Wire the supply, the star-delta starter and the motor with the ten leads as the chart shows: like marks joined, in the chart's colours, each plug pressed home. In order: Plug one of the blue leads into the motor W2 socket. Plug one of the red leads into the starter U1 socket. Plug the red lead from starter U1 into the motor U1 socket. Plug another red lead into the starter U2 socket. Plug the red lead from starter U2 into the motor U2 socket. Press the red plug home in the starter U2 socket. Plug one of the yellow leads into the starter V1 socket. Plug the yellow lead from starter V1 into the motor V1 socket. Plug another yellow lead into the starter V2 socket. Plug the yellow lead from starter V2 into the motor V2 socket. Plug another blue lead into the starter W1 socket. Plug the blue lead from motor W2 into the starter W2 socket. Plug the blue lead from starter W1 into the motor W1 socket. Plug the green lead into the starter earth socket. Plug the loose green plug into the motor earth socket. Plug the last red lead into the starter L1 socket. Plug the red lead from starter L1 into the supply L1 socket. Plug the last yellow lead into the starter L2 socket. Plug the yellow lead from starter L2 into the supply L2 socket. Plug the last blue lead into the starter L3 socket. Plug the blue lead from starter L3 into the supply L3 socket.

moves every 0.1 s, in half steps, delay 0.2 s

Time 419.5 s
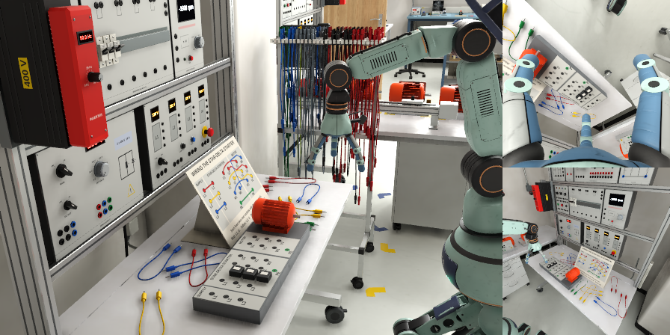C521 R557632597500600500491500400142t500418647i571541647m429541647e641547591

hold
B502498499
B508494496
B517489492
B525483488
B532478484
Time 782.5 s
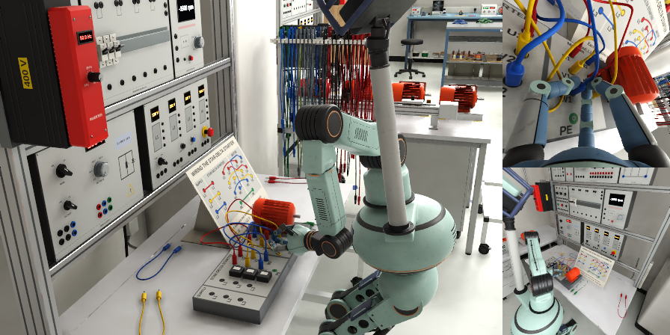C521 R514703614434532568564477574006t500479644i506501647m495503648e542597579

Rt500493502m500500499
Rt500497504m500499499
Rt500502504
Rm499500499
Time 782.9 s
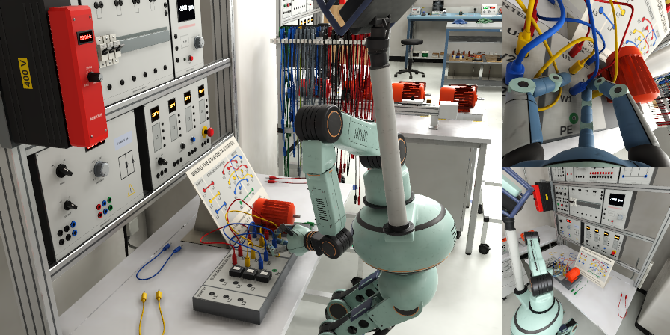C521 R514703614434532567563477574020t500464643i507504647m493505648e542597579

hold
Rm499499498
Rm500499499
hold
R501500498m500500501
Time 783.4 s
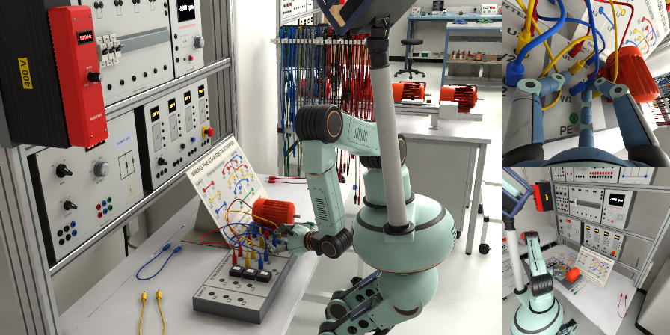C521 R514703614434533567563477574019t500466647i507504646m491505646e542597579

R508492494
R516484488m501499501
R520470483i500499500
R519458479499500498500
R506454479484500485500m500500499
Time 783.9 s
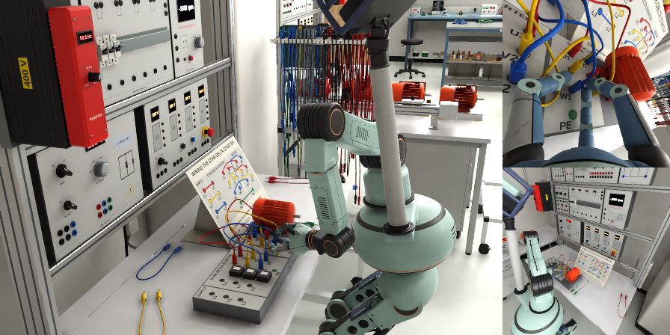C521 R516701613434533567563477574019t500466647i507504646m491505647e545595578

R489458482471500472500
R479460487464502466500
R477460485463502464500
R478460483463500464500
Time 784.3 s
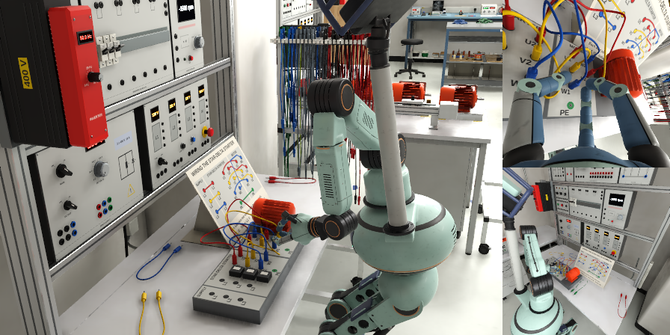C521 R518692608438547563561478577018t500466647i507504646m492505647e551578587

R477462485463500464500
R477462487463500464500
R477462485464500468500
R484476489477500481500
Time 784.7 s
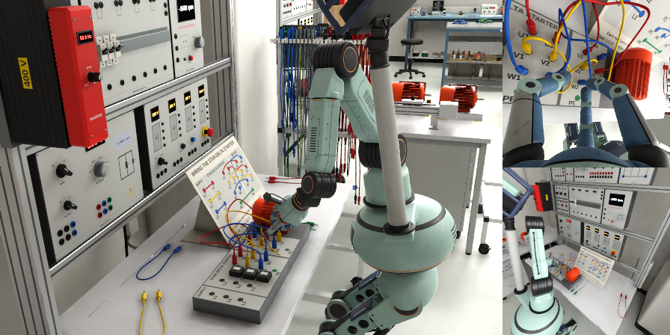C521 R513685605456577546556484581019t500466647i507504646m491505647e558560612

hold
hold
hold
B499500500
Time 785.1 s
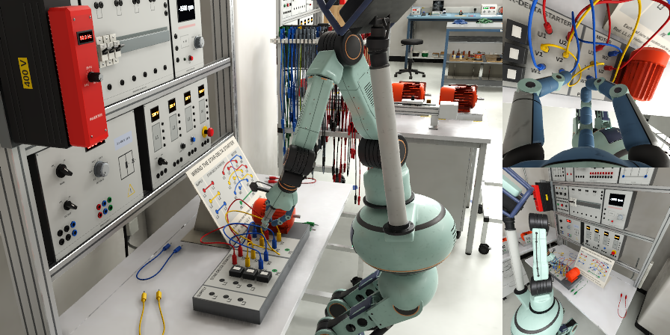C521 R511680602469590531554489584019t500466647i507504646m491505647e562554623

B493503500
B481508500
R503500497500500500500 B468513500
R506498495 B457517500
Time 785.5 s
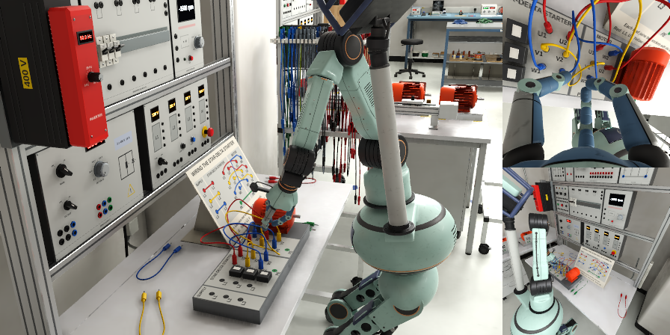C521 R511680602469590531554489584019t500466647i507504646m491505647e563555622

B450520499
B446521499
B445522500
B447521500
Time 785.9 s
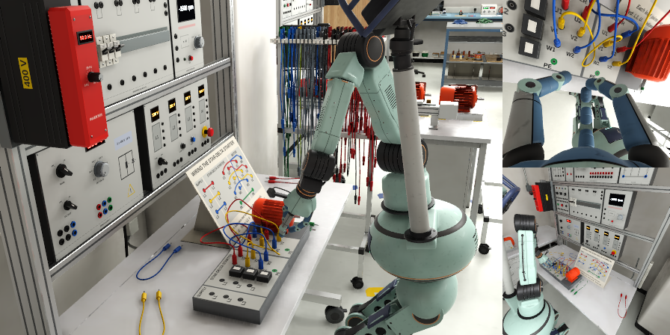C521 R526680589469590531554489584019t500466647i507504646m491505647e577554610

B452519500
B462515499
B473511499
B486506500
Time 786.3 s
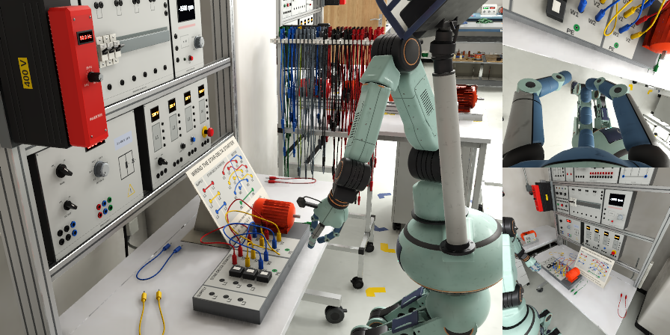C521 R545680572469590532554489584019t500466647i507504646m491505647e596554594

hold
hold
hold
hold
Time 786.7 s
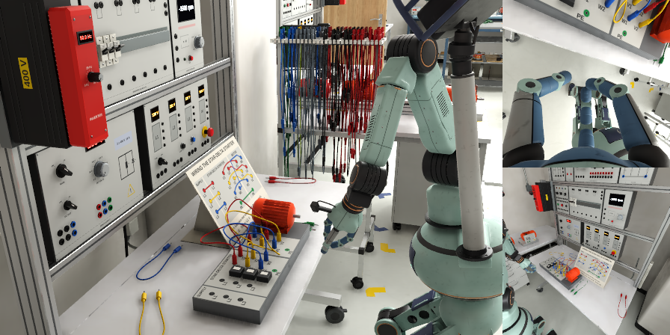C521 R551680567469590532554489584019t500466647i507504646m491505647e602554588

hold
hold
hold
R488496526
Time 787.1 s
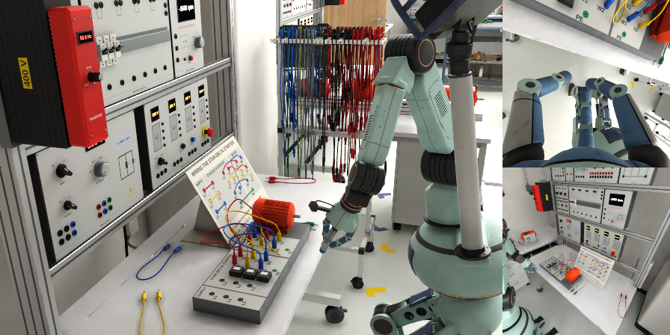C521 R550680567469590531554489584019t500466647i507504646m491505647e602554588

R474492553
R459490582
R449486602
R445484609
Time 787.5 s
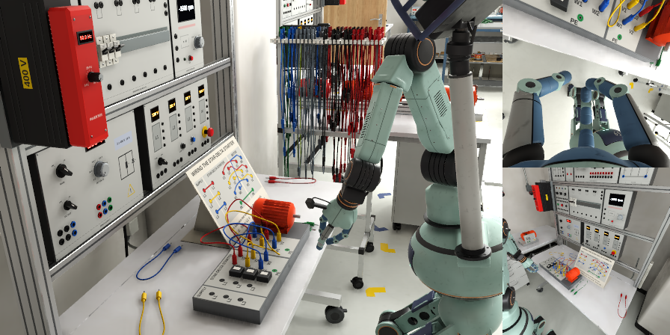C521 R547679573469590531554489584019t500466647i507504646m491505647e602554591

R447484609501498502500
R456486606505492510500
R469488597509484519500
R480490596508482523500
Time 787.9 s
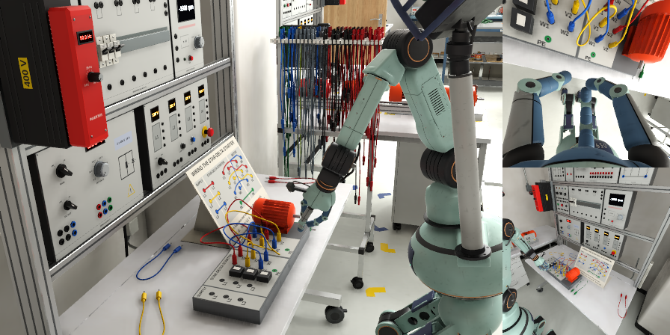C521 R534676598468590531553490584019t500466647i507504646m491505647e604552603

R490490603504482522500
R504492612497488516500
R517492618493496508500
R527492619491504502500
